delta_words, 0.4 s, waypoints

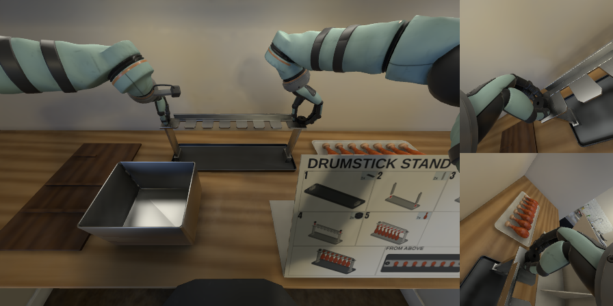R 225 277 404, 0 100 0, 96 0 -28, 23, tips 12 21 105, 20 56 106, 6 56 105. L -202 276 406, 0 100 0, 23 0 -97, 22, tips 15 -21 104, 20 -55 105, 4 -56 105. Base. Head 0 38. Camera 1345, 0 73 68, 100 0 0

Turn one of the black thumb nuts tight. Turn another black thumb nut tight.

R right 2 ccw 43 open 8t500497500i500504500m500504500 L right 1 ccw 43 open 9t500504500i500495500m500495500 B500500500
